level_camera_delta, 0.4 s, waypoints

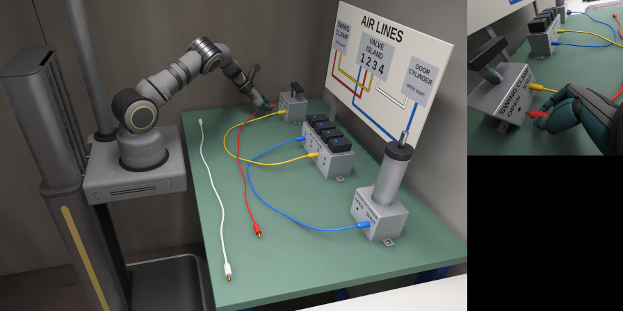R 146 612 1221, 66 61 44, 20 42 -88, 3, tips 14 28 104, 14 51 106, 6 38 53. Base. Camera 655, 0 58 82, 100 0 0

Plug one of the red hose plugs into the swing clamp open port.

R500500499500500500497t503509498i501490497m500500500
